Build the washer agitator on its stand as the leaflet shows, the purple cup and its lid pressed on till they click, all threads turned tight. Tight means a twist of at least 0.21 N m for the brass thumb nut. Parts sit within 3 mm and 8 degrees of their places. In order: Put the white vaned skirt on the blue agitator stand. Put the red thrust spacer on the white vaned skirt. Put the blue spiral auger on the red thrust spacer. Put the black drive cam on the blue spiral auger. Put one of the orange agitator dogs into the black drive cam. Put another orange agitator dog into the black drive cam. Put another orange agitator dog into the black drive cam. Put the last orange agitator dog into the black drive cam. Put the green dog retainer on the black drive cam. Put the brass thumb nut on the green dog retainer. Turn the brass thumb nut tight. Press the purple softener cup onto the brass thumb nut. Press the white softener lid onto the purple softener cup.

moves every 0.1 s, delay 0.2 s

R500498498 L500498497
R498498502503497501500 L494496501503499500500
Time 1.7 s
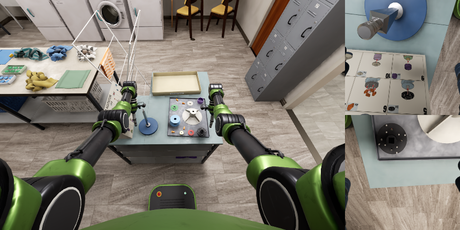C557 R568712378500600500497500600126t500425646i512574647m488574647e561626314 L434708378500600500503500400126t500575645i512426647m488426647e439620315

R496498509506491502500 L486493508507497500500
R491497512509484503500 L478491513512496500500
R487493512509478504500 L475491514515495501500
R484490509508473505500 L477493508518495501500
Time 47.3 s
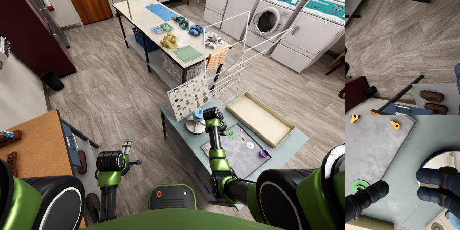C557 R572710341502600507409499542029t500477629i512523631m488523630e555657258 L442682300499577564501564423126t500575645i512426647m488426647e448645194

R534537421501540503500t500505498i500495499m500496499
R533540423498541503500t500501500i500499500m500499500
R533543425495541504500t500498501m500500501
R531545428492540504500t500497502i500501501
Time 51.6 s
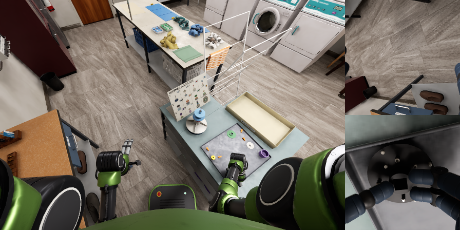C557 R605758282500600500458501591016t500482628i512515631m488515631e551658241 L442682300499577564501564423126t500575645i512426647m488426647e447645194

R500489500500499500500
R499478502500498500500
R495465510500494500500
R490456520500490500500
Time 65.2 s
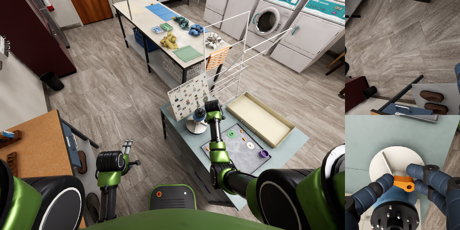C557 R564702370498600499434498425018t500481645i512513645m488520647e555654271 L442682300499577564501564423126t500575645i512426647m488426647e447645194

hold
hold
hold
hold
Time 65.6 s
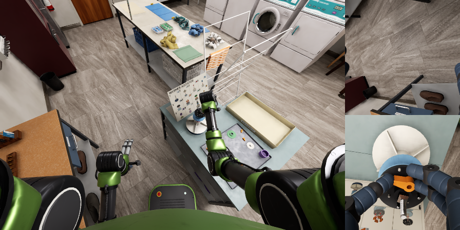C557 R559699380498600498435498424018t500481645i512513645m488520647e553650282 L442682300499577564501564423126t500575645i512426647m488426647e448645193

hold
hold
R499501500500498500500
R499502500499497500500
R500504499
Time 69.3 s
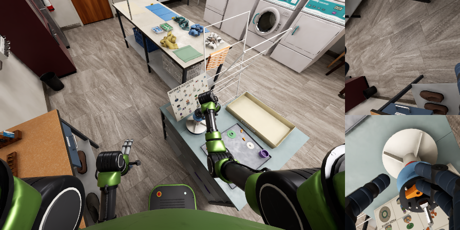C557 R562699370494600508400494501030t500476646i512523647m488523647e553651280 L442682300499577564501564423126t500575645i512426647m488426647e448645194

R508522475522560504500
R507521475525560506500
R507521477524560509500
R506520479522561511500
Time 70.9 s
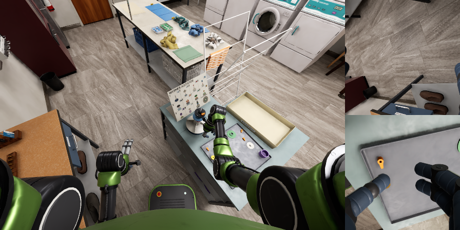C557 R570726348525595482592483535030t500476646i512523647m488523647e560651280 L442682300499577564501564423126t500575645i512426647m488426647e448645194

R508525482491564501500
R508527482494564500500
R507528483494562501500
R507529484495560501500
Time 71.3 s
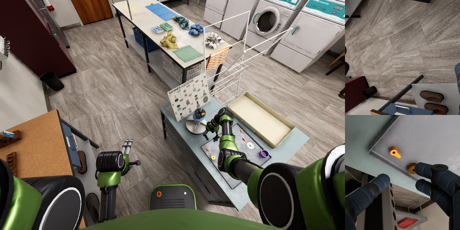C557 R572733343505592461597486479030t500476646i512523647m488523647e564649282 L442682300499577564501564423126t500575645i512426647m488426647e447645193

R506530486496554502500
R506529487497548502500
R504528490498538502500
R503525492499528501500
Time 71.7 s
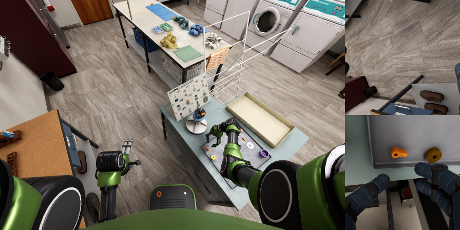C557 R573743338475589462561484422030t500476646i512523647m488523647e567652274 L442682300499577564501564423126t500575645i512426647m488426647e447645194

R502518495500517500500
R501510497500508500500
hold
hold
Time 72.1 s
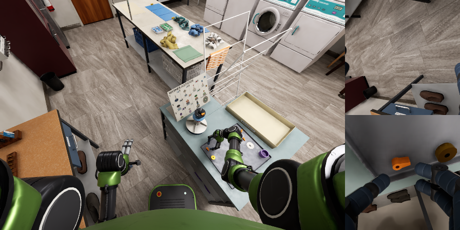C557 R574750336465588469539484410030t500476646i512523647m488523647e568653272 L442682300499577564501564423126t500575645i512426647m488426647e447645194

hold
hold
R494503495505500494500
R488506491509500488500
R483512487510500488500
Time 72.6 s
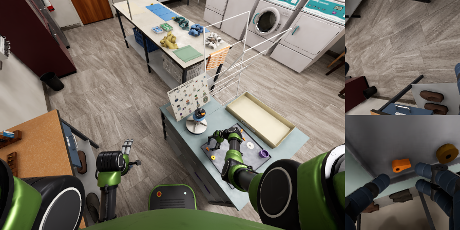C557 R574750336466589469539484409030t500476646i512523647m488523647e568653271 L442682300499577564501564423126t500575645i512426647m488426647e447645194

R483515488507500491500
R488516491
R493515495
R497511498
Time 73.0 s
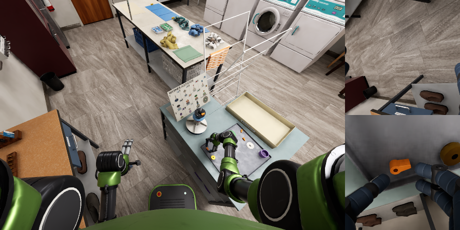C557 R570754334475594477537487408030t500476646i512523646m488523647e562656262 L442682300499577564501564423126t500575645i512426647m488426647e448645194

R499506499501500500500
hold
Rt500505500i500496500m500495500
Rt500505500i500495500m500494500
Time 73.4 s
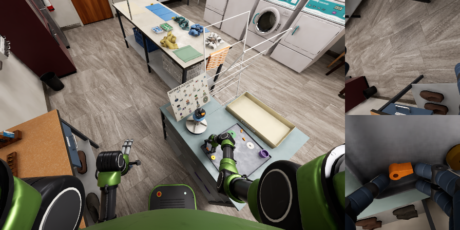C557 R569757333476595478537488408030t500476646i512523646m488523647e561656261 L442682300499577564501564423126t500575645i512426647m488426647e447645194

Rt500505500m500494500
Rt500505500i500495500m500494500
Rt500503499i500498499m500498499
Rt500505498i500496499m500498499
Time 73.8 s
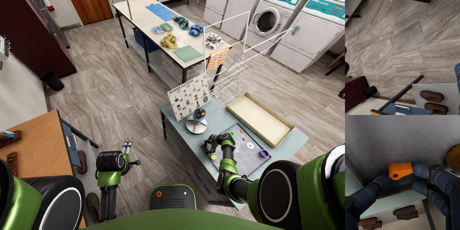C557 R569757333476595478537488408022t500480646i512520647m488518647e562656261 L442682300499577564501564423126t500575645i512426647m488426647e447645194

Rt500504498i500496498
Rt500506498i500493498m500497499
Ri500492498
Rt500505499
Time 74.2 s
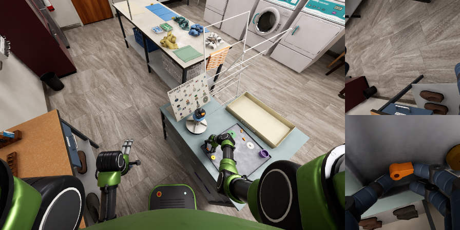C557 R569757333476595478537488408019t500482645i512521647m488515646e561656261 L442682300499577564501564423126t500575645i512426647m488426647e447645194

hold
hold
R500489499m500499500
R499478500
R498462502
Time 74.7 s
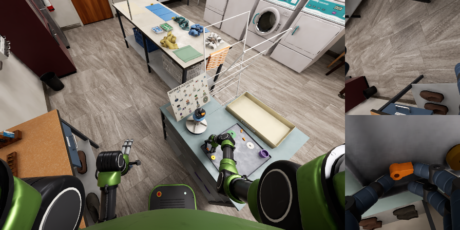C557 R569757333476595478537488408017t500482645i512520647m488513645e561656261 L442682300499577564501564423126t500575645i512426647m488426647e447645194

R496449506
R493438512
R490432520500501500500
R486430527
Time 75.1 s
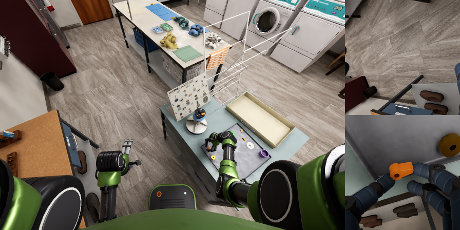C557 R568748333476595478537488408017t500482645i512520647m488512645e559657256 L442682300499577564501564423126t500575645i512426647m488426647e447645194

R483431533
R481434539
R479438543499501501500
R477442547
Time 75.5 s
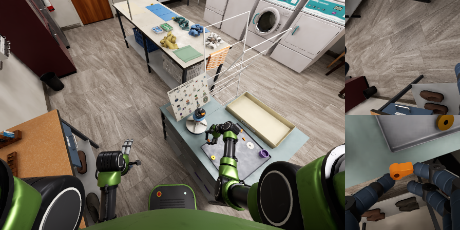C557 R564724343476595479536488408017t500482645i512520647m488512645e559657258 L442682300499577564501564423126t500575645i512426647m488426647e447645194

R475445550
R473449554
R472454556
R471463559
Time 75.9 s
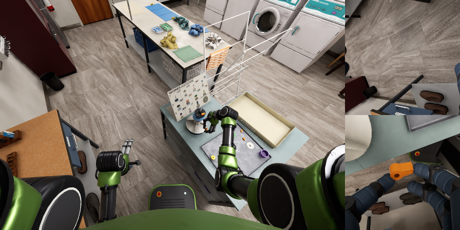C557 R558708355476595478536488407017t500482645i512520647m488512645e560655267 L442682300499577564501564423126t500575645i512426647m488426647e447645194

R471474558
R477492546
R484506531501501500500
R491511516
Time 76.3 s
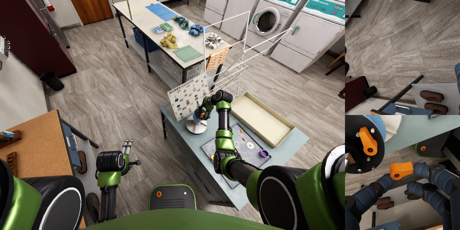C557 R549696373476594478536487408017t500482645i512520647m488512645e559649284 L442682300499577564501564423126t500575645i512426647m488426647e447645194

hold
R499503501
hold
R500500499500500500500
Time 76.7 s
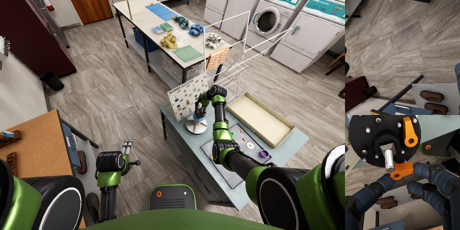C557 R545698381475594478535488407017t500482645i512520647m488512645e558645291 L442682300499577564501564423126t500575645i512426647m488426647e448645193

hold
hold
hold
R500500499499499500500
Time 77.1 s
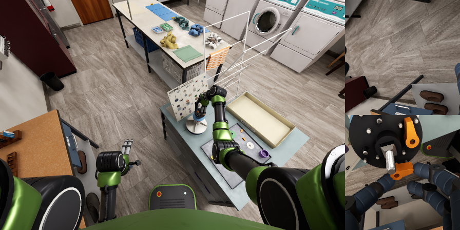C557 R545698382475594478535488407017t500482645i512520647m488512645e558645291 L442682300499577564501564423126t500575645i512426647m488426647e447645194

R501501500499498500500
R501503500498498500500
R501505500499498500500
R500506499
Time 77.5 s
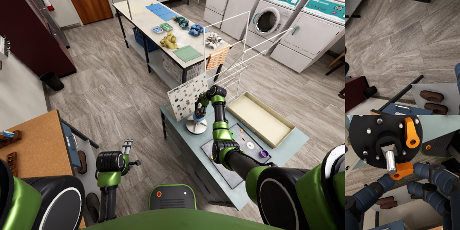C557 R545699382476594477536487408017t500482645i512520647m488512645e558645292 L442682300499577564501564423126t500575645i512426647m488426647e448645194

R500507499500500500500
R500507499
R500507499t500503499i500493498
Rt500501500i500498500
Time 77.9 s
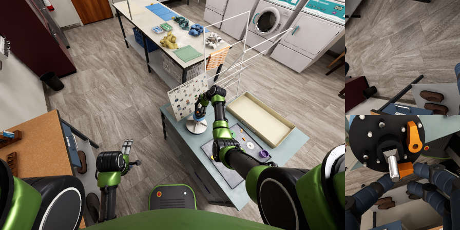C557 R545700382476594476537486408017t500483645i512521647m488512645e559644293 L442682300499577564501564423126t500575645i512426647m488426647e447645193

Rt500499500i500501500m500501500
Rt500498500i500502500m500503500
Rt500497500i500503500m500504500
Rt500496500i500503500m500504500
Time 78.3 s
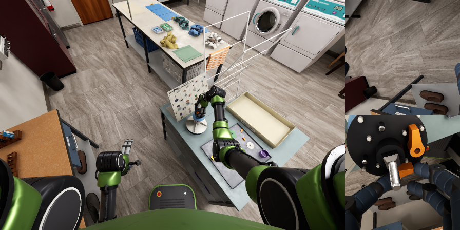C557 R545702382476594476537486408018t500482646i512521647m488512645e559644293 L442682300499577564501564423126t500575645i512426647m488426647e448645194

Rm500505501
Ri500499500m500505501
Ri500498499m500505501
hold
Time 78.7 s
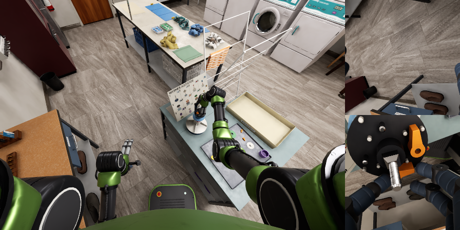C557 R545702382476594476537486408026t500478646i512525647m488517646e559644293 L442682300499577564501564423126t500575645i512426647m488426647e448645193

hold
R500488499500501500500
R503476499501502499500t500499500i500501500m500501500
R512461496501504499500m500502500
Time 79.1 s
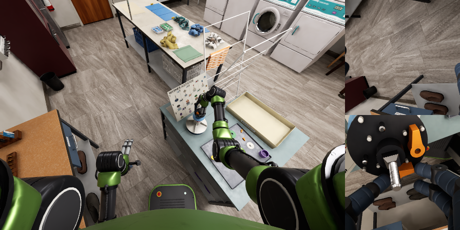C557 R545702382476594476537486408028t500477646i512523647m488521646e559644293 L442682300499577564501564423126t500575645i512426647m488426647e448645193

R524452492502507498500t500499500
R545451487502511497500
R564456482503514496500
R580467477503517495500
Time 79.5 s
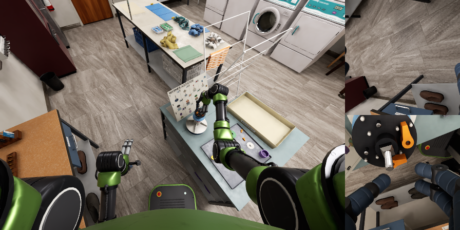C557 R548693381476595478533487407029t500476646i512523647m488522646e559645291 L442682300499577564501564423126t500575645i512426647m488426647e448645193

R587478475503518494500
R591488474503520493500
R592496474502521492500
R592502474502522492500
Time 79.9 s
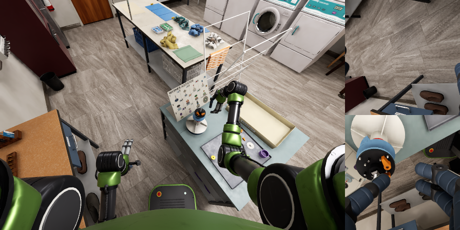C557 R570681376477596486517489402030t500476646i512523647m488523646e565648286 L442682300499577564501564423126t500575645i512426647m488426647e448645194

R591506474502522491500
R591510474502522491500
R590513474501522491500
R590517474501521491500
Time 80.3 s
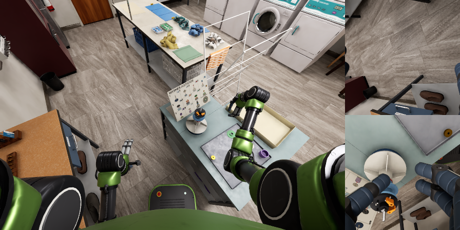C557 R599681369482598493493491401030t500476646i512523647m488523646e572649280 L442682300499577564501564423126t500575645i512426647m488426647e447645194

R590521475500521491500
R589525476500520492500
R587529476499519492500
R581533477499516493500
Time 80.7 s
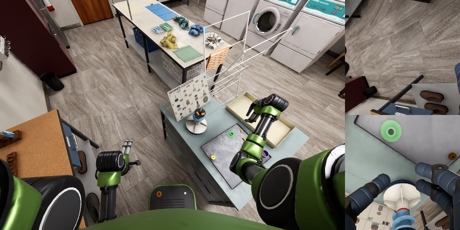C557 R628686361490599497469494405030t500476646i512523647m488523646e578649278 L442682300499577564501564423126t500575645i512426647m488426647e447645194

R572536480499514494500
R555535484500510495500
R536532489500507496500
R518522494
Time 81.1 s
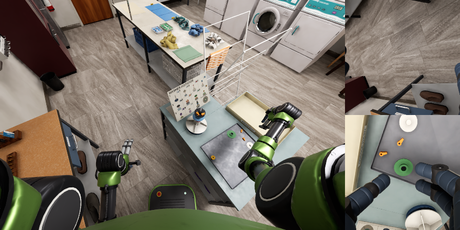C557 R654696354496600497451496413030t500476646i512523647m488523646e587645279 L442682300499577564501564423126t500575645i512426647m488426647e447645194

R507512497
hold
hold
hold
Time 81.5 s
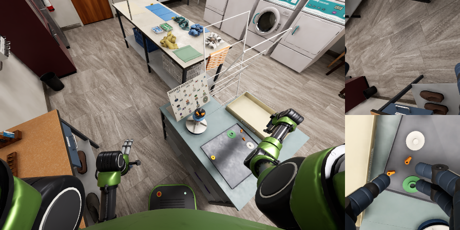C557 R664705352499600497446497416030t500476646i512523647m488523646e592643279 L441682300499577564501564423126t500575645i512426647m488426647e447645194

R499499499
hold
hold
R498498499
hold
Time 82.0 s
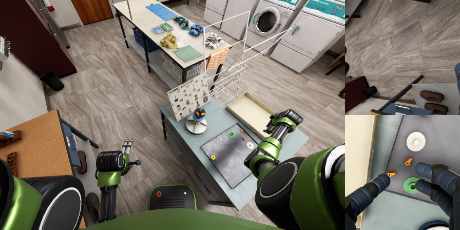C557 R664705352499600497446497416030t500476646i512523647m488523646e592643280 L442682300499577564501564423126t500575645i512426647m488426647e447645194

R498498499
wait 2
B504503500
B514509500
R498498500 B528518500
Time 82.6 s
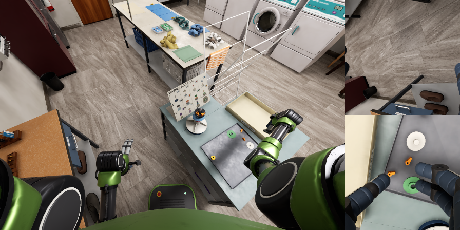C557 R664705352499600497446497416030t500476646i512523647m488523646e592643280 L442682300499577564501564423126t500575645i512426647m488426647e447645194

B538525500
B542527500
B538524500
B528517500
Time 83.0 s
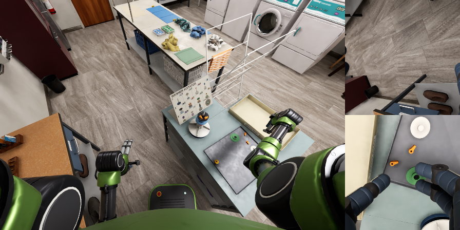C557 R662705353499600498446498416030t500476646i512523647m488523646e591643280 L440681301498577564501564423126t500575645i512426647m488426647e448645194

B512508500
hold
hold
hold
